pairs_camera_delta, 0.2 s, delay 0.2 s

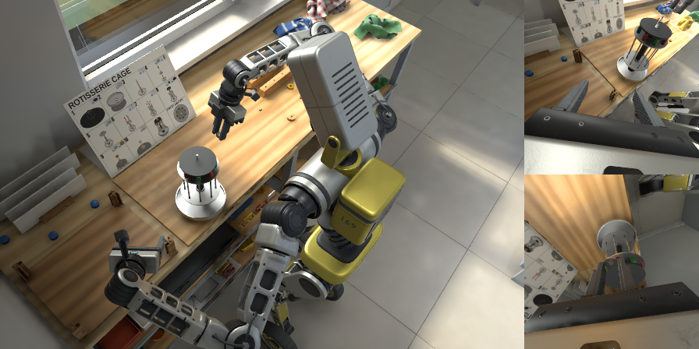R -129 -126 1299, -29 71 64, 66 63 -40, 23. L -307 171 1114, -4 -33 94, 100 4 6, 80. Base. Camera 1276, 7 -58 -81

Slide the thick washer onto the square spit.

R: position x=-42 y=+35 z=-58 rotation rx=+0.1 ry=+0.5 rz=+1.1 grip=-23 | L: position x=+0 y=+0 z=+0 | base forward=+0 left=+0 turn_left=+0.0
